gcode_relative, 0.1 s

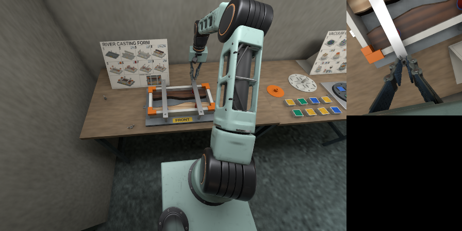R 643 -62 969, 0 1 -100, 15 99 1, 14. Base. Head -5 58. Camera -11 129 1552, 53 -5 -85, -9 -100 0

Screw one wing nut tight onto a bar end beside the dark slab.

G91 G1 X-0.3 Y-0.7 Z-2.1 A0.0 B0.0 C0.0 S0.4
